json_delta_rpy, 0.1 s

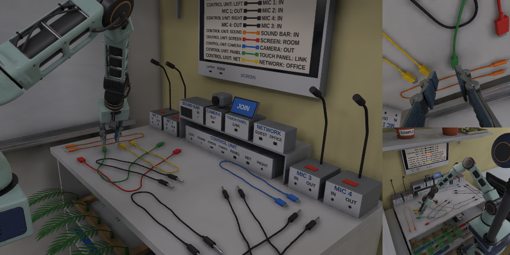R 493 398 881, 12 53 -84, -98 22 0, 36. Base. Camera -4 -707 1309, 59 74 -32, 78 -62 0

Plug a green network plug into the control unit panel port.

{"arm": {"position": {"x": 16.2, "y": -7.9, "z": 2.3}, "rotation": {"roll": -1.0, "pitch": -0.1, "yaw": -5.3}}}
